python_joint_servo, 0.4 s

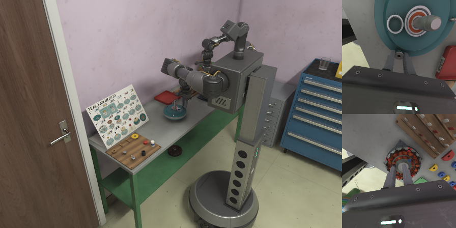R joints 108 53 -120 117 -71 3 -75, 448 -367 184, 0 1 -100, 73 -68 -1, 19. L joints 90 -13 -118 83 -62 3 76, 448 -62 72, 0 0 -100, 94 -35 0, 23. Torso joints 805. Base. Camera -487 1381 1121, 50 -67 -55, -80 -59 0
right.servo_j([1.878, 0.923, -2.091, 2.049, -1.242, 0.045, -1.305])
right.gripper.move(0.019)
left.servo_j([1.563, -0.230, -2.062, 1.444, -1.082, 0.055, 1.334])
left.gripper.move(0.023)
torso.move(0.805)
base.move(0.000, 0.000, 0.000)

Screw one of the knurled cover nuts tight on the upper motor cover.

right.servo_j([1.881, 0.922, -2.092, 2.050, -1.243, 0.046, -1.303])
left.servo_j([1.607, -0.253, -2.133, 1.458, -1.007, 0.100, 0.481])
left.gripper.move(0.015)
